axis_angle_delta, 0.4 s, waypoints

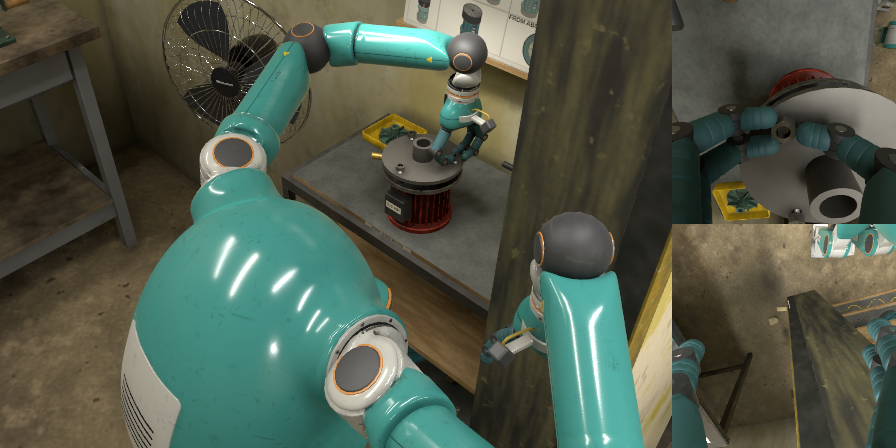R 182 -344 301, 0 0 -100, 0 100 0, 126, tips 0 -75 146, 12 74 147, -12 74 147. L 521 207 164, 0 0 -100, -100 -4 0, 12, tips 0 17 130, 12 -13 131, -12 -10 131. Base. Camera -272 -660 1024, 38 64 -66, 85 -53 -3

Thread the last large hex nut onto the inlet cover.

right position: 0.0 0.0 0.0
left position: 0.0 -0.1 0.0; rotation: 0.10 0.31 0.94 0.3; gripper: 2.9; thumb: 0.0 0.6 0.0; index: 0.0 -0.9 0.0; middle: 0.0 -1.4 0.0
base: 0.0 0.0 0.0
